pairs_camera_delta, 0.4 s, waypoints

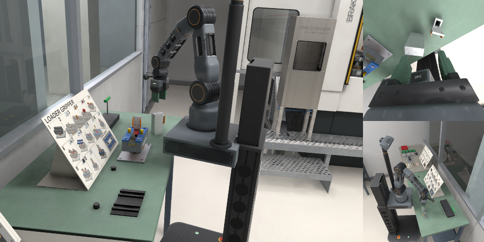R -116 -118 1661, -7 94 35, 48 -27 83, 58. Base. Camera 1516, 6 -94 -34

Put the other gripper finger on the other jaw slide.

position x=+12 y=+30 z=+61 rotation rx=-1.3 ry=+23.9 rz=+8.4 | base forward=+0 left=+0 turn_left=+0.0
